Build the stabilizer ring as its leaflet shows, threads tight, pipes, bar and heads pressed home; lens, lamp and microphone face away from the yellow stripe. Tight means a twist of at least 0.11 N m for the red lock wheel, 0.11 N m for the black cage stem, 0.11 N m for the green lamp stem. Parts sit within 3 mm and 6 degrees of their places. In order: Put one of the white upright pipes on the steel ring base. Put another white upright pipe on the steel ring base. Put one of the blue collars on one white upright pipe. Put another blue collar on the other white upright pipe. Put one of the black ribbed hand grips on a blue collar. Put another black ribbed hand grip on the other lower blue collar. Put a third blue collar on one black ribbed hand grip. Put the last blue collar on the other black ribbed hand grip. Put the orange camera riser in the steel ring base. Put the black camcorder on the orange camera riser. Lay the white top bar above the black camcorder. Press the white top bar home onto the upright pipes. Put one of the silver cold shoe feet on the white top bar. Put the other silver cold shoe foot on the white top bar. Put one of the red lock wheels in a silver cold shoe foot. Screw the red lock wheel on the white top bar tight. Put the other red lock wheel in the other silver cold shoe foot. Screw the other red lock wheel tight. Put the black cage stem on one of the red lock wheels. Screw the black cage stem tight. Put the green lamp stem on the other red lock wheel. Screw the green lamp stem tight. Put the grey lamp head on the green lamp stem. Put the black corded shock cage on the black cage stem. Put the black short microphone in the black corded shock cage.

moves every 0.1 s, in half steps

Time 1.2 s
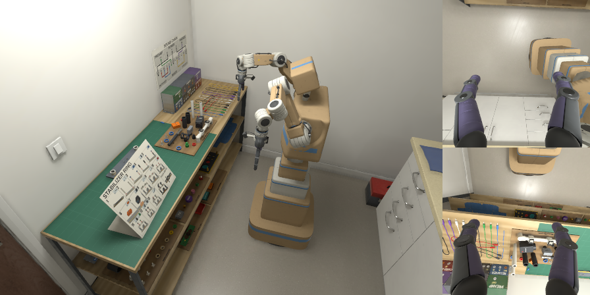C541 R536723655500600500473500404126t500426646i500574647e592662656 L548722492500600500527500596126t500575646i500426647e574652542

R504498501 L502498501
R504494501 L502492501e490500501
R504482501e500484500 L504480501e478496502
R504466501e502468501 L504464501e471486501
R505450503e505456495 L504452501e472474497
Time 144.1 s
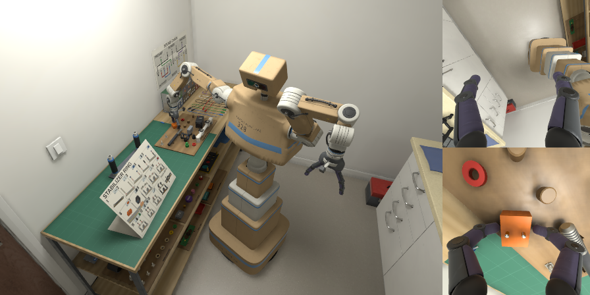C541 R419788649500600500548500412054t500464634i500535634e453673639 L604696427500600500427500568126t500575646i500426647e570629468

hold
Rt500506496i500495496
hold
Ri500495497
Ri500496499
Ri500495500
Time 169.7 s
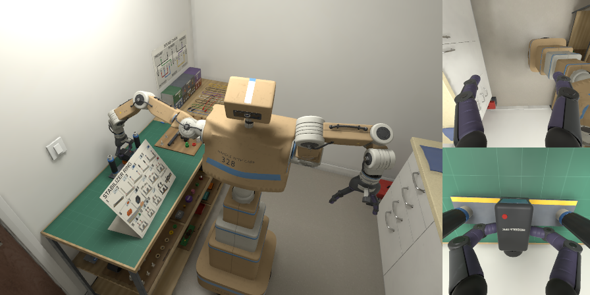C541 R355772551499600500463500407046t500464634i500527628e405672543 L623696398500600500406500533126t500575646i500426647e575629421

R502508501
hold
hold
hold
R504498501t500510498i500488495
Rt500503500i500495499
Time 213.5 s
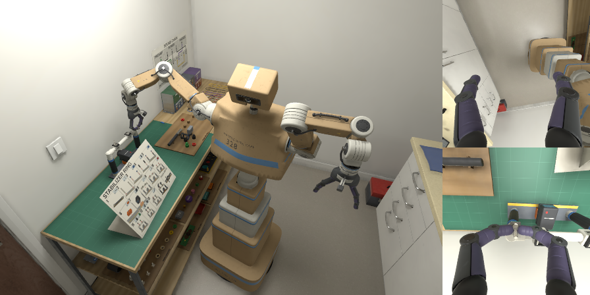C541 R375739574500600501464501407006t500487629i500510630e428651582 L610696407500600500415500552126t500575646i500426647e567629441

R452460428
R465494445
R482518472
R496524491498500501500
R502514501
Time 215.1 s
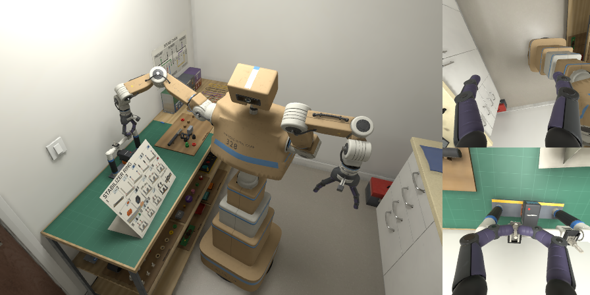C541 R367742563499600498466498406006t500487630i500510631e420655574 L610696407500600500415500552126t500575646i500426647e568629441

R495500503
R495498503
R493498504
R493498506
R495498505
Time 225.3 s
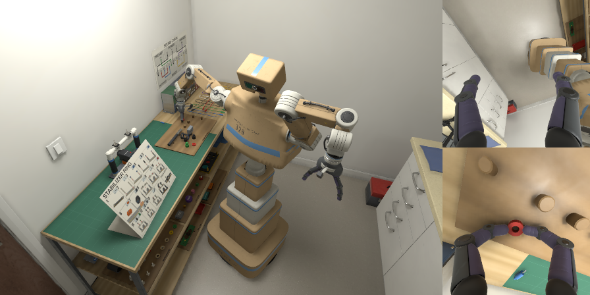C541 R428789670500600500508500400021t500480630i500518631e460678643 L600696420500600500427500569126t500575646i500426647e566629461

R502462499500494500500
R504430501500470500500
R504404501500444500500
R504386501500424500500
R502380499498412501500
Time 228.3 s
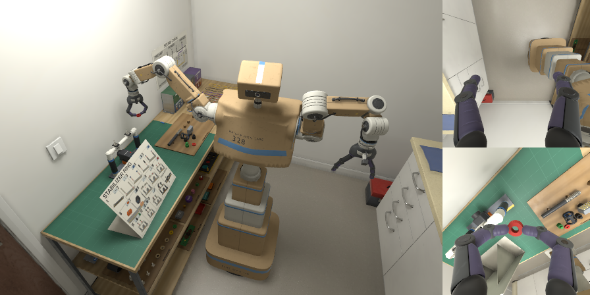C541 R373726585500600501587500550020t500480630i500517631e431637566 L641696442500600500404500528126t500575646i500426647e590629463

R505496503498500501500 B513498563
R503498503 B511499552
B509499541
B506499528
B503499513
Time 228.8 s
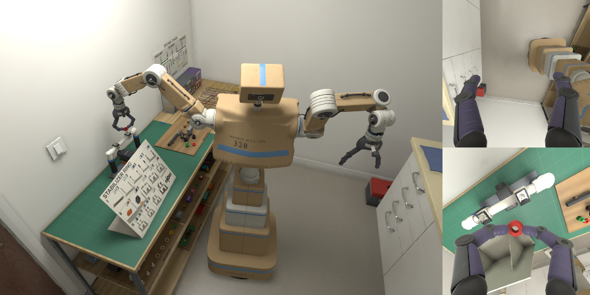C541 R365726554500600500578500562020t500480630i500517631e424637541 L651696453500600500401500513126t500575646i500426647e599629467

hold
hold
hold
hold
R499496496498486501500
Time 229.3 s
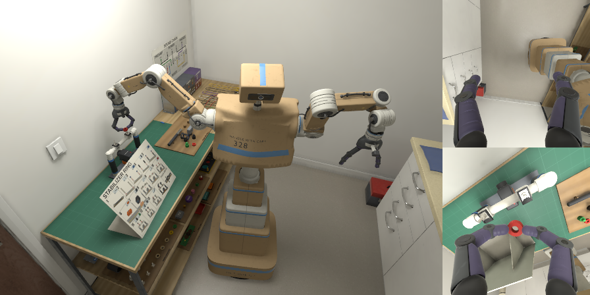C541 R365726554500600500578500563020t500480630i500517631e424637540 L651696454500600500401500513126t500575646i500426647e599629467

R494498493497470503500
R486498487495444503500
R480498480493422506500
R477500477491410504500
R475500476490406503500
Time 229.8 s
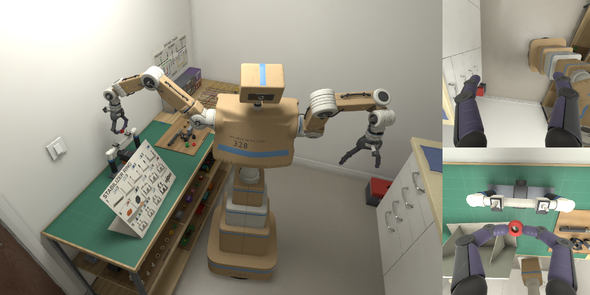C541 R360726549499600494527506596020t500480630i500517631e422640539 L651696454500600500401500513126t500575646i500426647e599629467

R473500474490404501500
R473498476490406501500
R475498476487406499500
R475500476489408497500
R477502477491416496500
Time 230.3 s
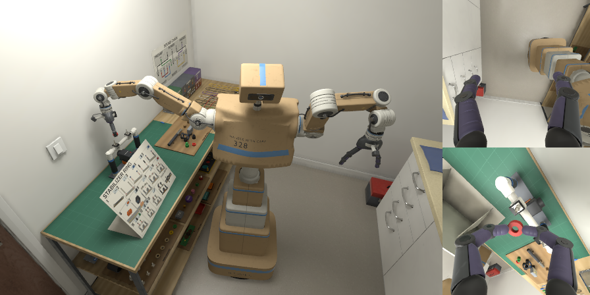C541 R352727542509599489447515583020t500480630i500517631e413653541 L651696454500600500401500513126t500575646i500426647e599629467

R483504482493434496500
R491510488495458497500
R497516495498480499500
R502512499
Rt500505498
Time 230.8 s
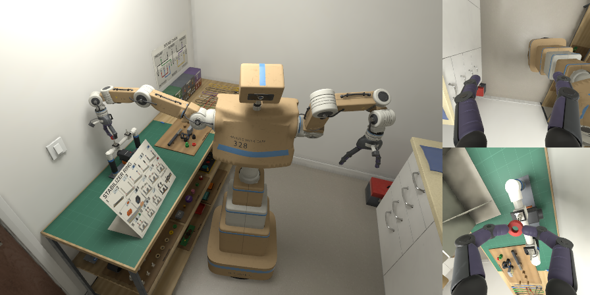C541 R350730539515598489427518566020t500480630i500517631e408664542 L651696454500600500401500513126t500575646i500426647e599629467

hold
hold
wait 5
R502508501499500498500
R502518501
R502520501
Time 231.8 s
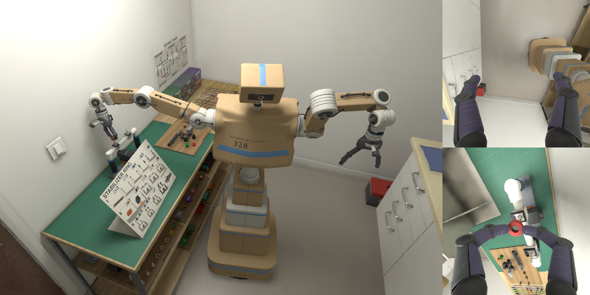C541 R350731539515598489428519566020t500480630i500517631e407666542 L651696454500600500401500513126t500575646i500426647e599629467

R504516501
R504512501
R503512503
R503518503
R502522501
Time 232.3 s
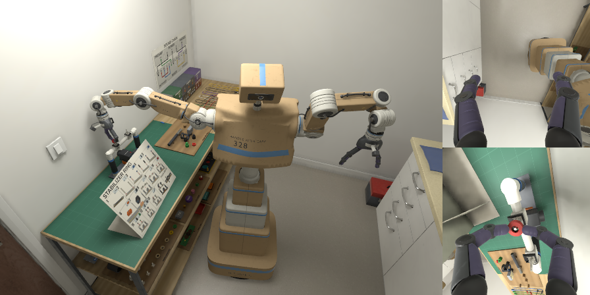C541 R350737539515598489428519566020t500480630i500517631e407668541 L651696454500600500401500513126t500575646i500426647e599629467

R502520501
R502514501
hold
R505504503
hold
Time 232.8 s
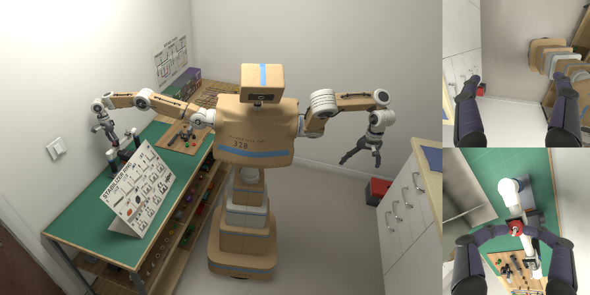C541 R350740539515598489428519566020t500480630i500517630e406669541 L651696454500600500401500513126t500575646i500426647e599629467

hold
hold
R503502503
R503502503498500499500e496522507
Re495536514
R503502505500500500500e494534510
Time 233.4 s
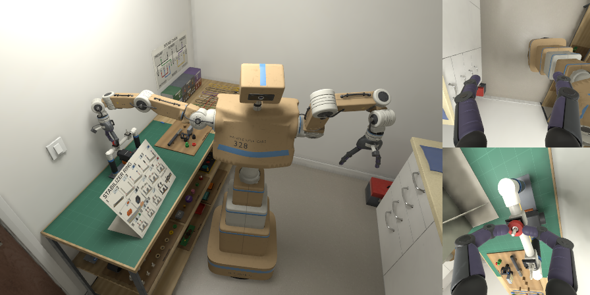C541 R350740539515598488428520566020t500480630i500517630e406672543 L651696454500600500401500513126t500575646i500426647e599629467

Re495524503
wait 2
Rt500504499i500496499
Rt500502499i500498499
Rt500499500i500501500
Rt500497500i500503500
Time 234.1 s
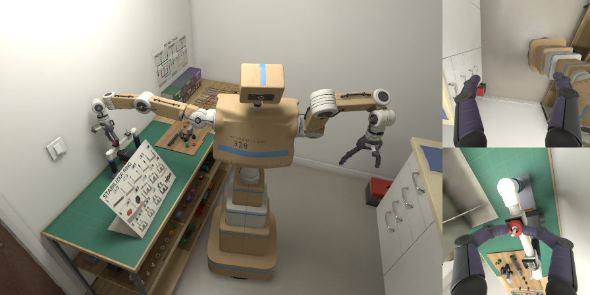C541 R350740539515598488428519566021t500479629i500517630e405675544 L651696454500600500401500513126t500575646i500426647e599629467

Rt500495500i500505500
Rt500494501i500508500
Rt500494501i500506500
Rt500499501
R504496501500500500500t500501500
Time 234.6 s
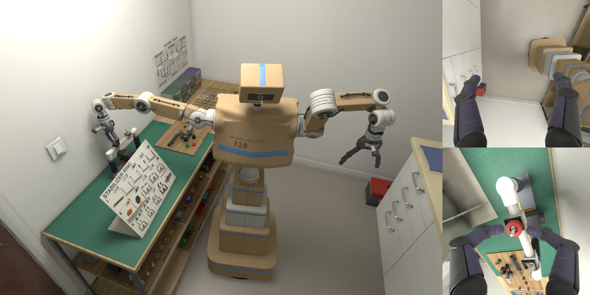C541 R350741539516598488428519566035t500472630i500524630e405675544 L651696454500600500401500513126t500575646i500426647e599629467

hold
hold
R502496501
R502492501
R502492501503500505500
R502494501506500509500
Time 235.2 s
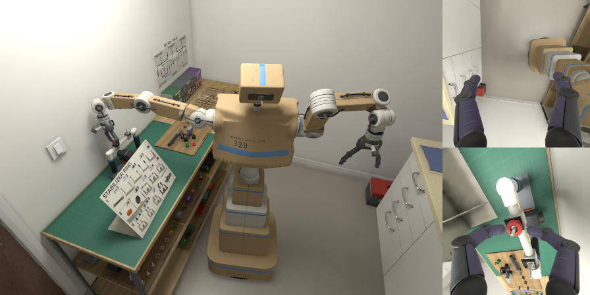C541 R350740539514599490427517567034t500474630i500525630e405674543 L651696454500600500401500513126t500575646i500426647e599629467

R503496503510500514500
R504498501510500514500
R506496500510500514500e501470465
R506496498507500513500
R508496498504500509500
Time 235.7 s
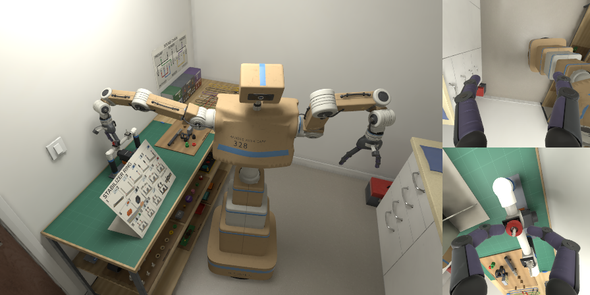C541 R350740539502600499426502567034t500474630i500525630e406667536 L651696454500600500401500513126t500575646i500426647e599629467

R506496500503500505500e502484467
hold
hold
hold
Rt500504500i500497500
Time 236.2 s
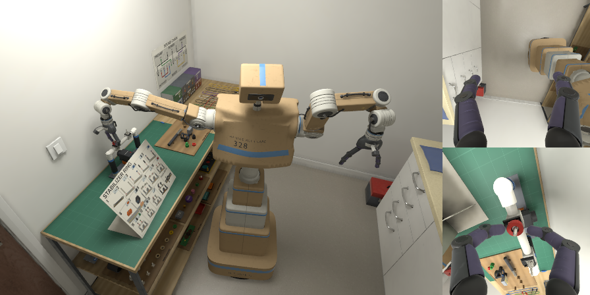C541 R350740539501600500426500567034t500474630i500525630e406665532 L651696454500600500401500513126t500575646i500426647e599630467

R504498501t500505500i500495500
Rt500505500
Rt500503500i500496500
Rt500502500i500496500
Rt500502500i500496501
Rt500498500i500499500
Rt500500498i500497498
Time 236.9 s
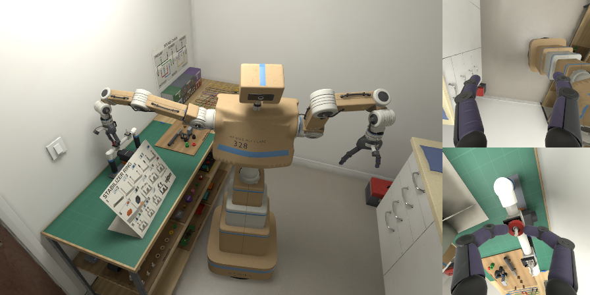C541 R350740539501600500426501567023t500480630i500519631e406665531 L651696454500600500401500513126t500575646i500426647e599630467

Rt500503497i500493496
Rt500505497i500492496
hold
Rt500506498i500492497
hold
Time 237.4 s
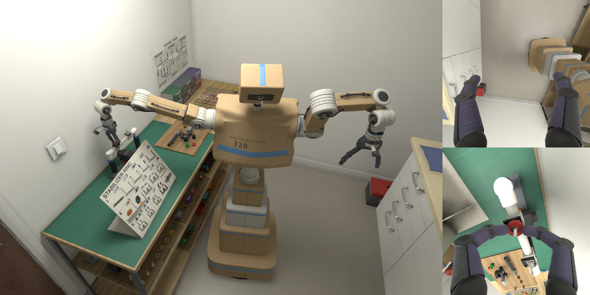C541 R350740539501600500426501567021t500480629i500517629e406665531 L651696454500600500401500513126t500575646i500426647e599630467

hold
Rt500506498
R502496501501518502500
R502498501501560502500
R502498501500596500500
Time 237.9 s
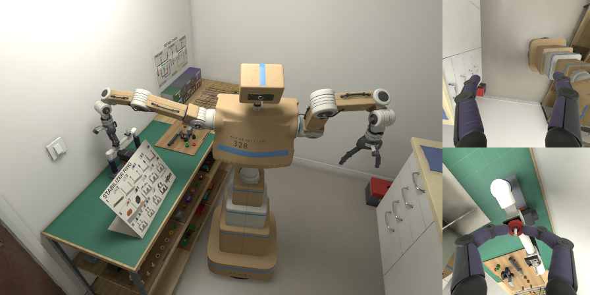C541 R350740539500600500432500574020t500480629i500517630e406663530 L651696454500600500401500513126t500575646i500426647e599630467

R502498501500614500500
R502498501500614500500
R502498501501614502500
R502498501501612502500
R501498502500614500500
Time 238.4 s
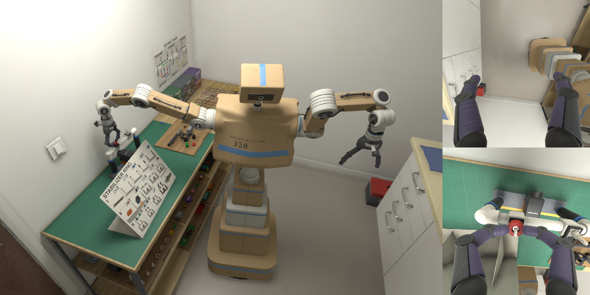C541 R350740539500600500525500597020t500481629i500517630e409657529 L651696454500600500401500513126t500575646i500426647e599630467

R501498502500616500500
R501498502502614499500
R501498502502616499500
R501498502501614502500
R501498502501614502500i500490496
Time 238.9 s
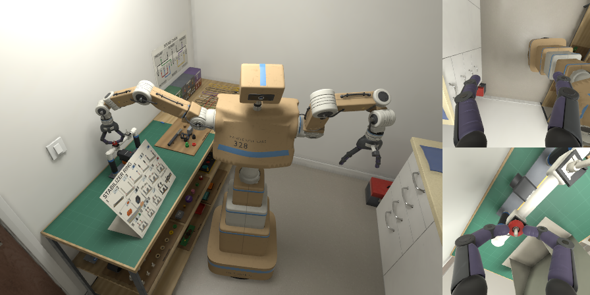C541 R350740539501600500596499528020t500481629i500518630e411654531 L651696454500600500401500513126t500575646i500426647e599630467

R501498502500614500500
R501498502500616500500
R501498502502614499500
R501498502502616499500
R501498502500616500500
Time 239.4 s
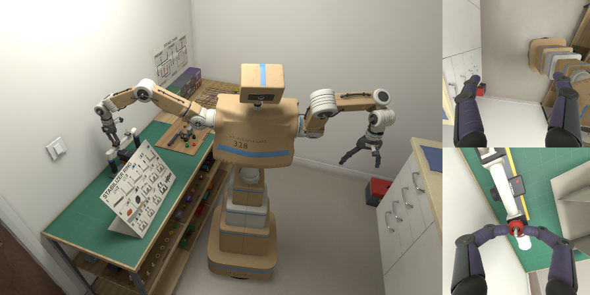C541 R350740539500600500566500425020t500481629i500518630e412653534 L651696454500600500401500513126t500575646i500426647e599630467

R501498502500614500500
R501498502500616500500
R499498502502614499500
R499498502502614499500e497510503
R501498502500598500500
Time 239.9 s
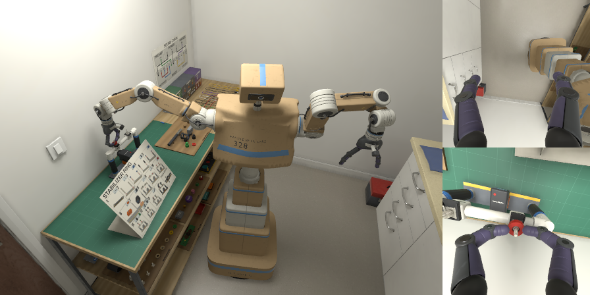C541 R350740539501600500470500405020t500481629i500518630e411655536 L651696454500600500401500513126t500575646i500426647e599629467

R501498504501556502500
hold
R501498504500502500500
hold
hold
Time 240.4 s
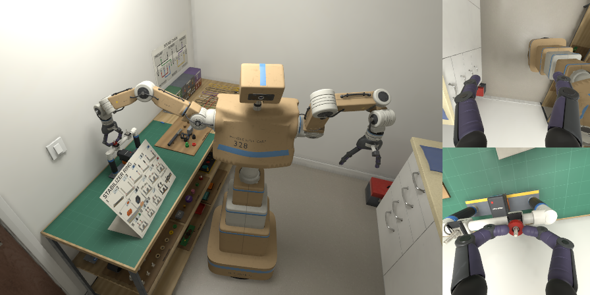C541 R350740539500600500447500415020t500481629i500518630e411655537 L651696454500600500401500513126t500575646i500426647e599629467

Rt500503499i500494497
Rt500501500i500499500
Rt500498500i500502500
Rt500496500i500504500
Rt500495500i500504500
hold
Rt500499500i500502500
hold
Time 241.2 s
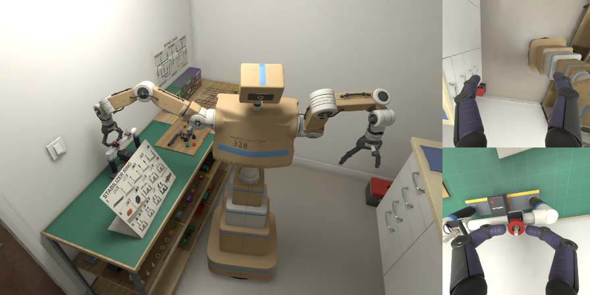C541 R350741539500600500447500415030t500476630i500522630e411655537 L651696454500600500401500513126t500575646i500426647e599629467

R504496501500482500500i500501500
R502496501500436500500
R502496501500396500500
R502496501500378500500
R502498501498376501500
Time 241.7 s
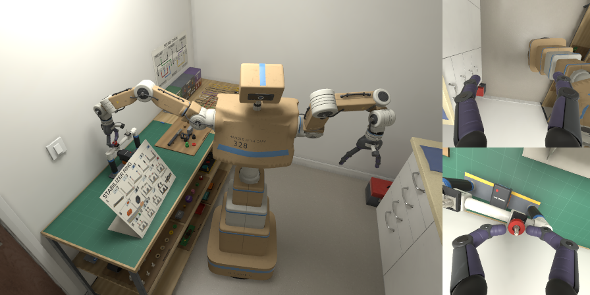C541 R350740539500600501506501400030t500476630i500523630e411654535 L651696454500600500401500513126t500575646i500426647e599629467

R503498503498376501500
R503496503498376501500
R502496501501376502500
R504496501500376500500
R504496501498376501500
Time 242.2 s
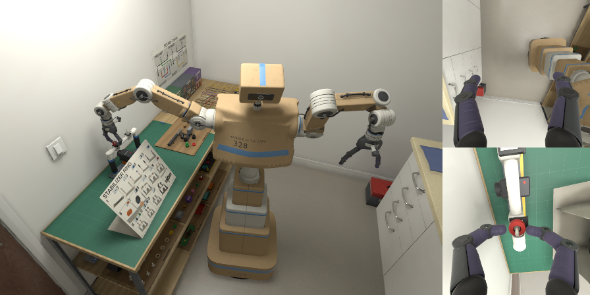C541 R350741539500600501592500461030t500476630i500523630e411652532 L651696454500600500401500513126t500575646i500426647e599629467

R503496503498376501500
R503498503498376501500
R502498501500374500500
R501496502500374500500
R502496501498378501500
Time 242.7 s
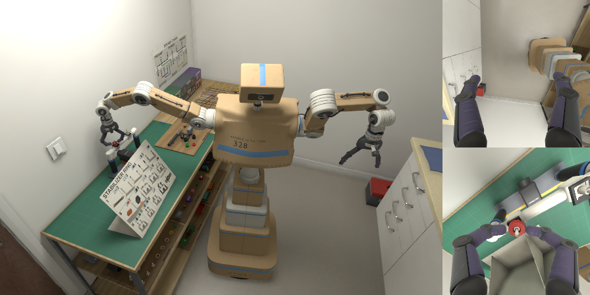C541 R350741539500600501582499557030t500476630i500523630e410655529 L651696454500600500401500513126t500575646i500426647e599629467

R502496501498378501500e487526497
R503498503498378501500
R503498503500378500500
R502498501498376501500
R504496501498378499500
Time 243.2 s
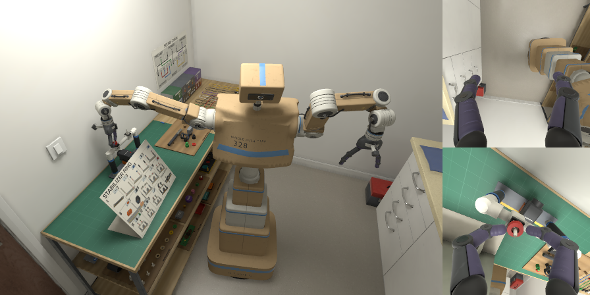C541 R350741539500600501476499597030t500476630i500523630e407661529 L651696454500600500401500513126t500575646i500426647e599629466

R504496501499376498500
R504498501500374500500e494520510
R504498501500378500500e497508505
R504496501498376501500e499504504
R502496501500378500500e500502506
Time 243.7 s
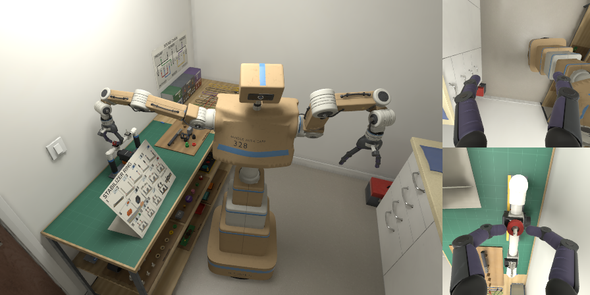C541 R350740539500600500403500523030t500476630i500523630e406665530 L651696454500600500401500513126t500575646i500426647e599629466

R503498503500374500500
R502498501500394500500t500505500i500495500e497514511
R504498501499440498500
R504496501500478500500i500495500
Rt500498500i500495500
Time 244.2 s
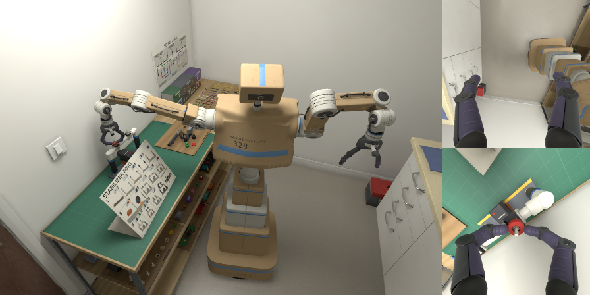C541 R350740539500600500412500453023t500480630i500520631e406666532 L651696454500600500401500513126t500575646i500426647e599630467

Rt500499500i500497499
R502498501t500502498i500494497
Rt500506497i500493496
hold
Rt500507498i500492497
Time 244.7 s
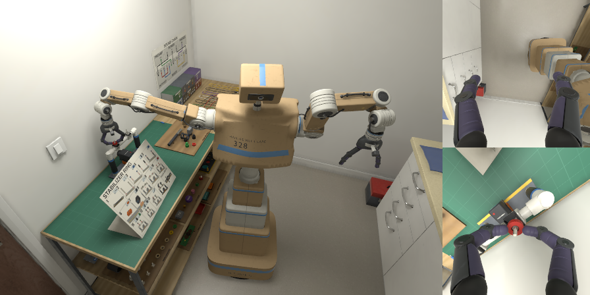C541 R350741539500600500412500453022t500479629i500517630e406667532 L651696454500600500401500513126t500575646i500426647e599630467

hold
hold
Ri500491496
hold
R502498501500518500500
R502498501500564500500
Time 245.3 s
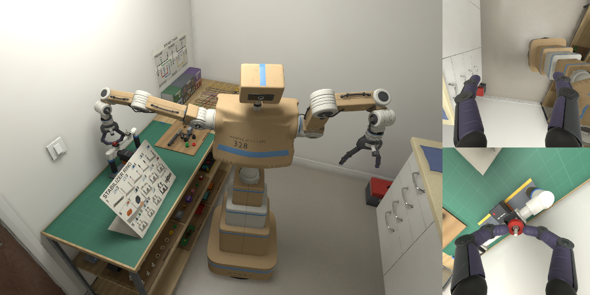C541 R350740539500600500410500456021t500480630i500518630e406666532 L651696454500600500401500513126t500575646i500426647e599630467

R502498501500606500500
R502498501498620501500
R502498501498626501500
R502498501500624500500
R502498501502622499500
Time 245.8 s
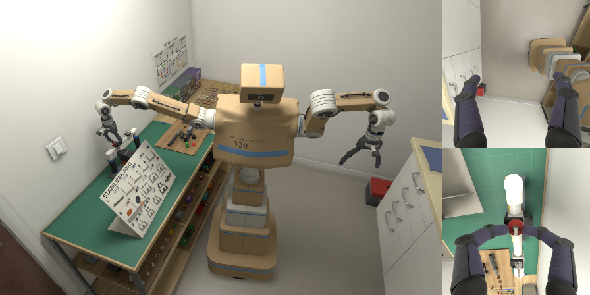C541 R350741539501600500416501555021t500480630i500518630e408660530 L651696454500600500401500513126t500575646i500426647e599630467

R500496500502622501500
R500498500501624502500
R501498502501622502500
R501498502501626502500
R501498502500624500500
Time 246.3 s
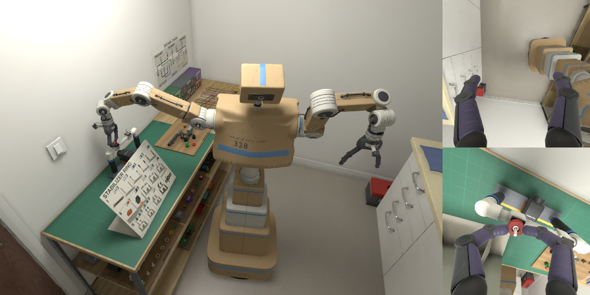C541 R350741539500600500510500599021t500480630i500518630e410655530 L651696454500600500401500513126t500575646i500426647e599630467

R501498502500626500500
R501498502502624499500
R501498502502624499500
R501498502502624501500
R501498502501624502500
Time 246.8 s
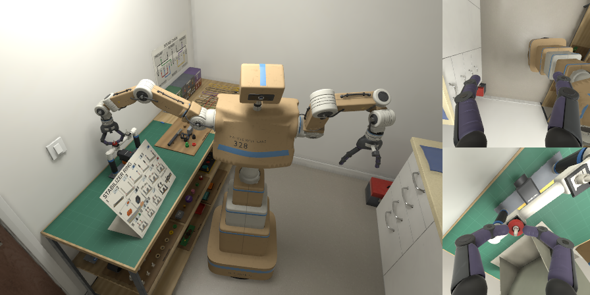C541 R350741539500600500594500535021t500481630i500518630e411653533 L651696454500600500401500513126t500575646i500426647e599630467

R501498502500624500500
R501498504500624500500
R501498504502624499500
R501498502502624499500
R501498502500624500500
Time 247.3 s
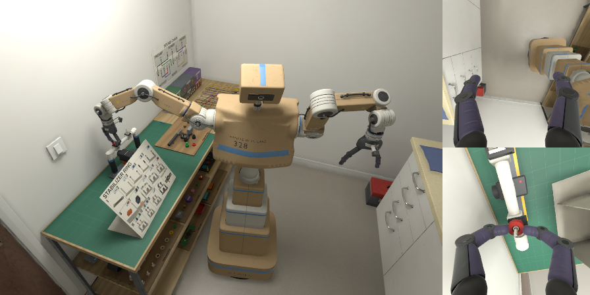C541 R350741539500600500573500432021t500481630i500518630e411654536 L651696454500600500401500513126t500575646i500426647e599630467

R501498504500624500500
R501498504500624500500
R501498504500626500500
R501498502500622500500
R502498501500606500500
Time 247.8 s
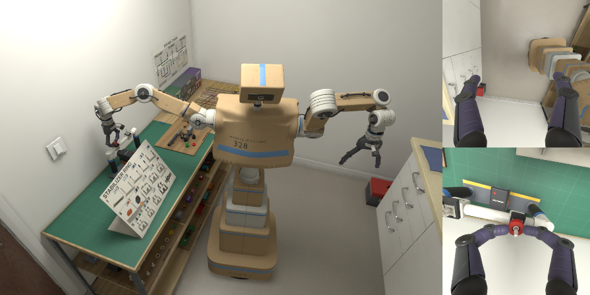C541 R350741539500600500472500404021t500481630i500518630e409659538 L651696454500600500401500513126t500575646i500426647e599630467

R502498501500560500500
R502498501500520500500
hold
hold
Rt500503499i500494498
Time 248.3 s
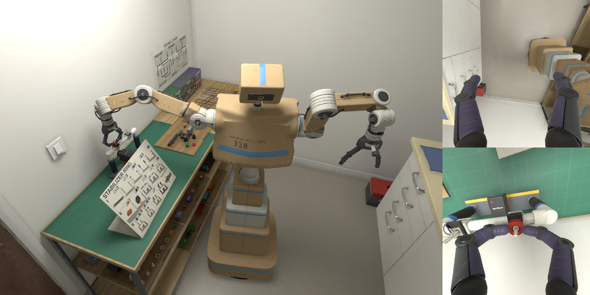C541 R350741539500600500447500415021t500481630i500518630e408661538 L651696454500600500401500513126t500575646i500426647e599630467

Rt500501500i500499500
Rt500498500i500502500
Rt500496500i500504500
Rt500496500i500504500
hold
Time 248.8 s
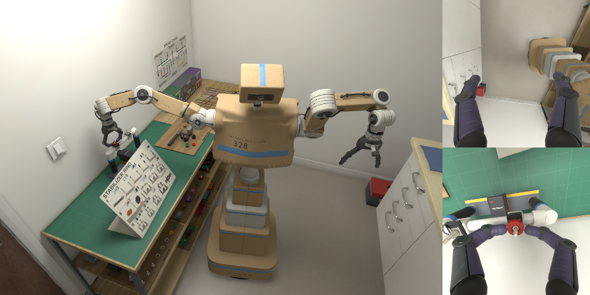C541 R350741539500600500447500415028t500477630i500521631e408661538 L651696454500600500401500513126t500575646i500426647e599630467

Rt500499500i500503500
hold
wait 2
R503498503500484500500
R503498503500440500500
R502496501500402500500
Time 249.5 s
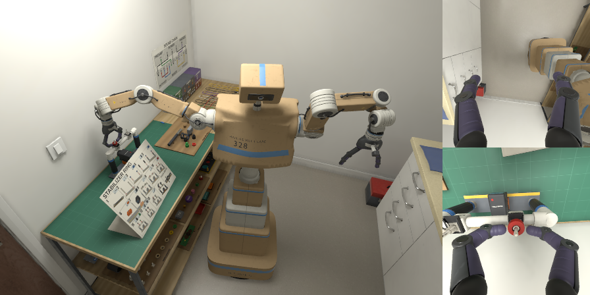C541 R350741539500600500464500407031t500476630i500524631e409660538 L651696454500600500401500513126t500575646i500426647e599630467

R502496501500386500500
R502496501500382500500
R504496501498384501500
R503496503498384501500
R503496503498382501500
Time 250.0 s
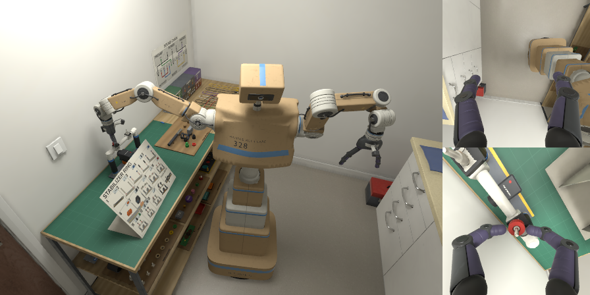C541 R350741539500600500553500415031t500476630i500524631e411655537 L651696454500600500401500513126t500575646i500426647e599630467

R502496501501384502500
R502496501501382502500
R502496501498384501500
R502496501498382501500
R503496503498384501500
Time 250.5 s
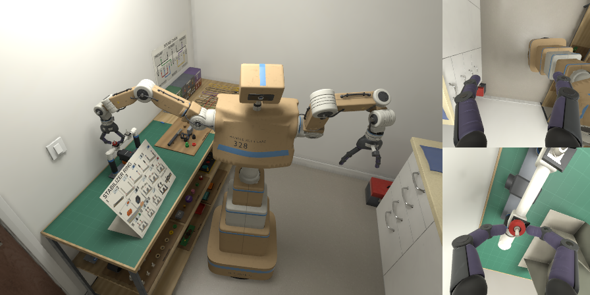C541 R350741539500600500599500513031t500476630i500524631e411653534 L651696454500600500401500513126t500575646i500426647e599630467

R503496503500382500500
R502498501500384500500
R502498501498382501500
R502496501498384501500
R503496503498384501500
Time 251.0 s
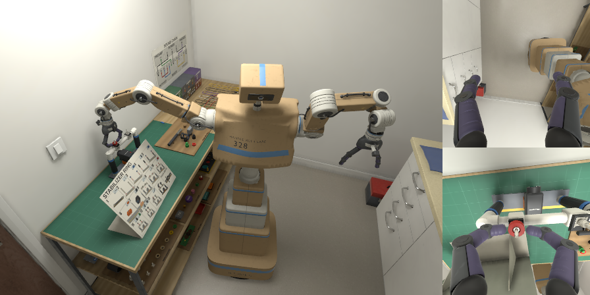C541 R350741539500600500537499593031t500476630i500524631e411654531 L651696454500600500401500513126t500575646i500426647e599630467

R502496501498384501500
R502498501498382501500
R502498501500384500500
R503498503500384500500
R502496501498382501500
